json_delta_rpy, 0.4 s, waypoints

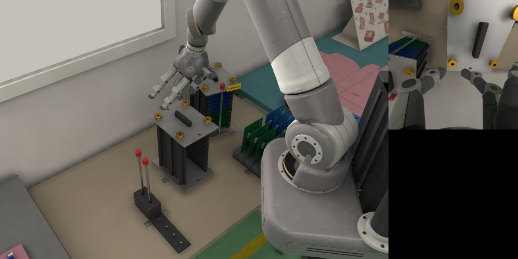R 410 -432 1067, 17 -7 -98, 67 74 7, 34, tips 0 -30 176, 30 123 159, 0 28 178, -30 125 157. Base. Camera 265 623 1826, 8 -75 -66, -99 -12 1

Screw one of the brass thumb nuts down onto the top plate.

{"arm": {"position": {"x": 0.6, "y": -0.9, "z": 4.9}, "rotation": {"roll": 0.1, "pitch": 0.1, "yaw": 0.0}, "grip": 0.23, "thumb": {"thumb_x": 0.0, "thumb_y": -1.6, "thumb_z": 0.5}, "index": {"index_x": 0.0, "index_y": 2.3, "index_z": -1.6}, "middle": {"middle_x": 0.0, "middle_y": 1.6, "middle_z": 0.5}, "ring": {"ring_x": 0.0, "ring_y": -0.7, "ring_z": 0.8}}}
